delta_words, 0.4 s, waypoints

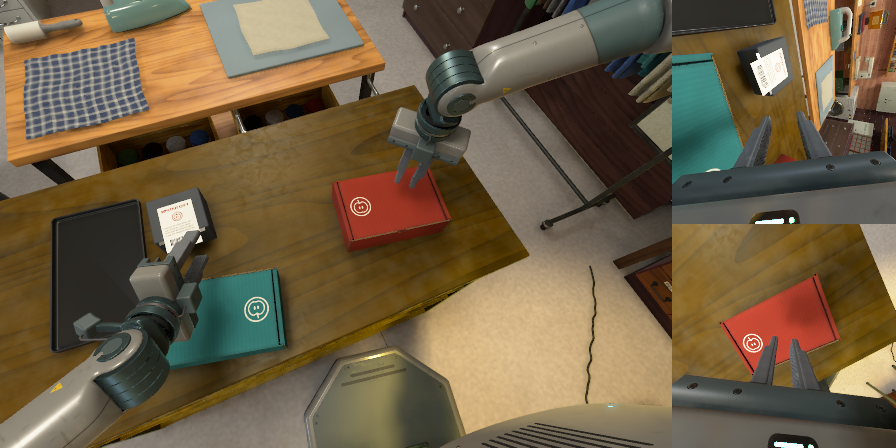R 182 606 392, -3 100 2, 94 3 -34, 21. L -229 607 225, -2 59 81, -13 -81 58, 44. Base. Camera 781, 5 91 42, 100 -5 0

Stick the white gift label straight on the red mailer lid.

R left 1 up 2 away 7 ccw 4 L left 16 down 6 near 11 tipaway 3 ccw 4 tipright 1 B500500500
